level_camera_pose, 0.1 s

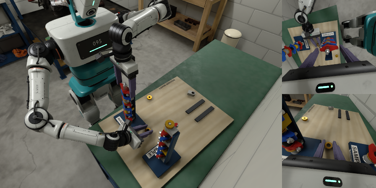R 42 803 432, 62 57 53, 65 0 -76, 33. L -65 541 496, 0 100 0, -61 0 79, 92. Base. Camera 835, 0 76 65, 100 -1 0
R510701358562557553565500424033 L484635374500600500439500579092 B500500500

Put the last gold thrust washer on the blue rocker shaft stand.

R510694358562557554566500425000 L489633378500600500439500579092
